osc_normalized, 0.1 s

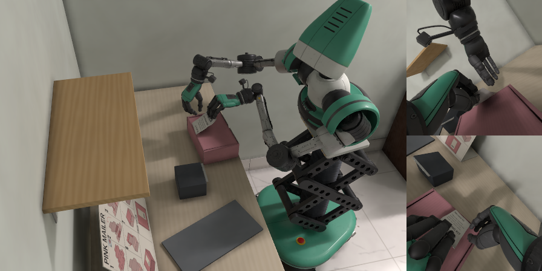R 542 -205 146, -29 3 -96, 92 30 -26, 10, tips 15 34 124, 21 59 125, 4 59 125, -12 60 121, -28 62 109. L 490 -162 154, 62 3 -78, -78 -4 -62, 0, tips 16 -42 123, 21 -52 125, 4 -52 124, -12 -49 121, -27 -50 109. Base. Camera 830 1180 1285, -16 -72 -67, -98 22 0

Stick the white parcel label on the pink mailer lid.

[-0.022, 0.070, -0.033, 0.000, 0.000, 0.000, 0.78, 0.000, 0.000, 0.000, 0.000, 0.000, 0.000, 0.000, 0.000, 0.000, 0.000, 0.000, 0.000, 0.000, 0.000, 0.000, -0.025, -0.001, -0.059, 0.000, 0.000, 0.000, 1.00, 0.000, 0.000, 0.000, 0.000, 0.000, 0.000, 0.000, 0.000, 0.000, 0.000, 0.000, 0.000, 0.000, 0.000, 0.000, 0.000, 0.000, 0.000]
